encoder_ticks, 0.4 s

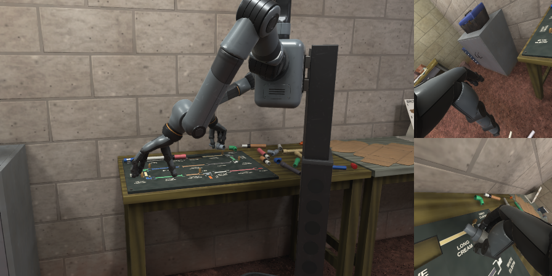R joints 35 64 -61 100 -128 105 -21, 388 -318 85, -1 -1 -100, -42 -91 1, 31, tips 17 21 124, 25 69 125, 6 68 125, -14 43 56. L joints 20 120 -78 122 -30 -12 138, 386 451 181, 0 1 -100, -99 -13 0, 96, tips 17 13 122, 29 -106 123, 6 -107 125, -18 -107 121. Torso joints 781. Base. Camera -73 1428 543, 28 -93 -23, -96 -28 0
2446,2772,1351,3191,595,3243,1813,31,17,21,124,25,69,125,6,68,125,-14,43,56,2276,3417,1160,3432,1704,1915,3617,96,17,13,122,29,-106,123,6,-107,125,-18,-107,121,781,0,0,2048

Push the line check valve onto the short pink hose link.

2496,2767,1304,3199,521,3198,1669,17,20,54,113,25,51,119,6,52,119,-13,43,56,2276,3417,1160,3432,1704,1915,3617,96,17,13,122,29,-106,123,6,-107,125,-18,-107,121,781,0,0,2048
